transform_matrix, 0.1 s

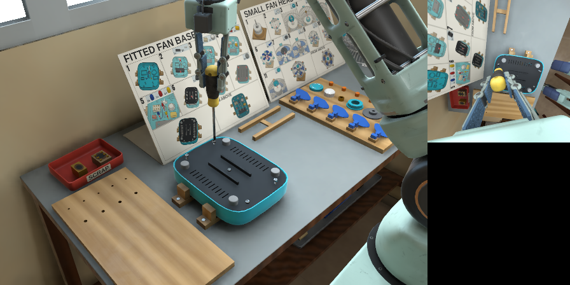R 577 -135 1026, 0 0 -100, -93 -36 0, 31. Base. Camera -25 461 1469, 57 -57 -59, -71 -70 -1
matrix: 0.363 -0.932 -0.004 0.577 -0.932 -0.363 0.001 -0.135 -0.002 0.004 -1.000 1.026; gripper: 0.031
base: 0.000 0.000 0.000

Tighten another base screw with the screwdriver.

matrix: 0.764 -0.646 0.000 0.576 -0.646 -0.764 0.006 -0.135 -0.003 -0.005 -1.000 1.026; gripper: 0.022
